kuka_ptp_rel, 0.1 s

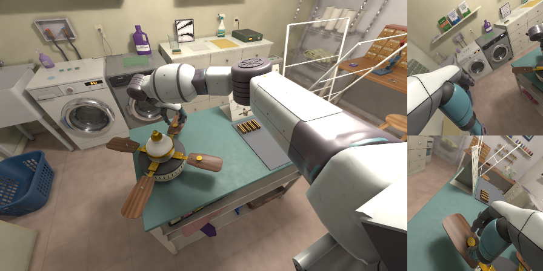R joints 99 21 -99 71 70 -110 151, 789 -157 141, 0 1 -100, -20 -98 -1, 36, tips 21 30 153, 33 86 155, 9 86 155. L joints 13 84 46 125 90 -98 31, 455 477 557, 0 0 -100, -100 0 0, 119, tips 21 14 152, 30 -130 154, 6 -130 154. Torso joints 528. Base. Head -25 46. Camera 151 -34 684, 63 -29 -72, -42 -91 0

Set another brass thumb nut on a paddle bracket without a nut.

R: PTP_REL {A1 0.47, A2 2.23, A3 -0.49, A4 3.47, A5 -1.24, A6 0.86, A7 -1.88}
R: GRIP(36.0)
L: PTP_REL {A1 0.03, A2 0.08, A3 0.01, A4 0.06, A5 0.05, A6 0.00, A7 0.09}
